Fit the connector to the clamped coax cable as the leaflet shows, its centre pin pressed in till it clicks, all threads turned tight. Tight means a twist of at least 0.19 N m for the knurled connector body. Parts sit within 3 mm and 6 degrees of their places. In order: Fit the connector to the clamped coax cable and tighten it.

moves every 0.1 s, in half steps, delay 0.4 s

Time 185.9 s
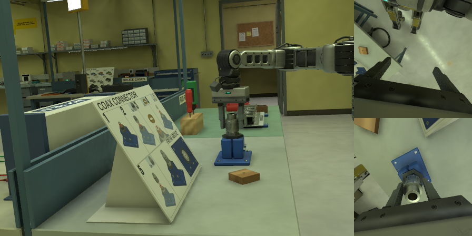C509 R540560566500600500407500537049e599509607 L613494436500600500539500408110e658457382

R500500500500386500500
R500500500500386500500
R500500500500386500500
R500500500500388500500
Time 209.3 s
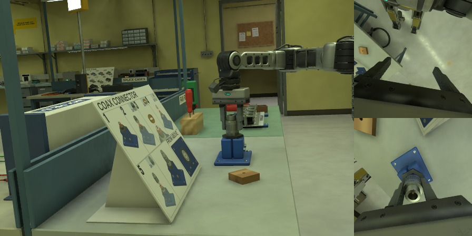C509 R540561566500600500415500553042e599510607 L613494436500600500539500408110e658457382

hold
hold
hold
hold
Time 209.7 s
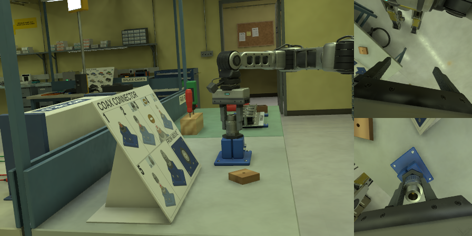C509 R540561566500600500418500557041e599510607 L613494436500600500539500408110e658457382

hold
R501500499500498500492
R501500499500490500500
R500500500500452500500
R500500500500414500500
R500500500500396500500
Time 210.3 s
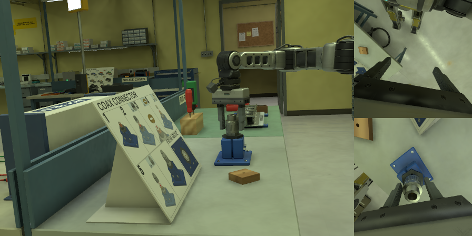C509 R540561566500600500418500557055e599510607 L613494436500600500539500408110e658457382

R500500500501400501500
R500500500501436501500
R500500500500476500500
hold
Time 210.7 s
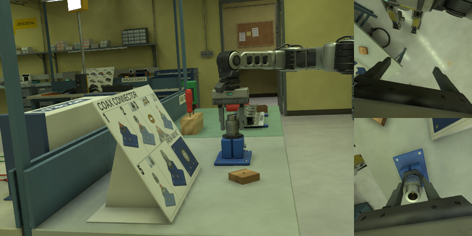C509 R540561566500600500402500518049e599510607 L613494436500600500539500408110e658457382

R500500500500500500480
hold
hold
hold
